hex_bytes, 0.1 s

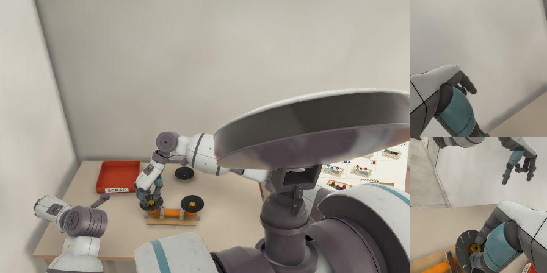R -181 880 821, 1 100 -1, -76 1 -65, 8, tips 21 37 153, 24 76 155, 9 54 85. L -461 788 647, -35 86 36, 87 44 -22, 72, tips 21 5 153, 22 -121 154, 8 -54 93. Base. Camera 980, 2 57 82, 100 -4 0

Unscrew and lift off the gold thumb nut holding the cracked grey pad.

7FE8007E3800800800FFF80180D7FF8017F17FF8008077F2800800800800800800656800800800800800800800800800800800800
